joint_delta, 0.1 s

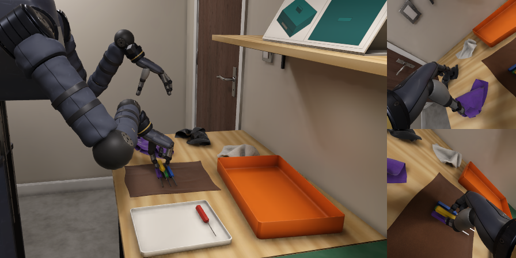R joints 35 19 -80 110 2 -90 79, 412 9 40, 0 0 -100, 100 3 0, 5, tips 16 32 124, 16 60 125, 7 45 63, -10 43 56, -22 42 51. L joints 12 31 -2 142 29 -110 27, 413 252 239, 0 0 -100, -100 0 0, 96, tips 15 12 123, 21 -106 124, 4 -106 125, -13 -107 122, -28 -104 102. Torso joints 774. Base. Camera 265 -1173 520, 20 94 -28, 98 -20 2

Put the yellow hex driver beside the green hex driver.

R496497499491494504505495t501511497i501491497m500500500r500500500l500500500 B500500500
